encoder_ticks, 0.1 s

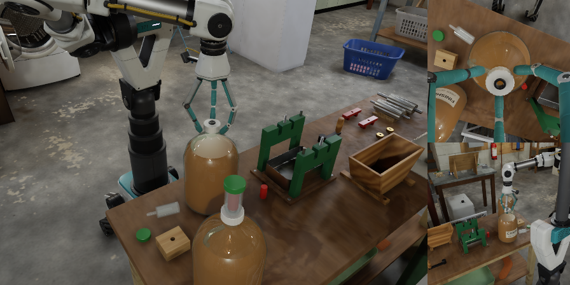R joints 136 32 -123 100 -58 77 161, 499 -80 268, 0 0 -100, 28 96 0, 52, tips 0 -32 199, 29 17 199, -28 17 199. Torso joints 271. Camera 1047 -574 750, -59 55 -59, 67 75 2
3600,2410,644,3187,1386,2924,3876,52,0,-32,199,29,17,199,-28,17,199,271

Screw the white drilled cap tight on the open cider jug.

3600,2410,644,3187,1386,2924,3876,55,0,-34,199,29,18,199,-29,17,199,271
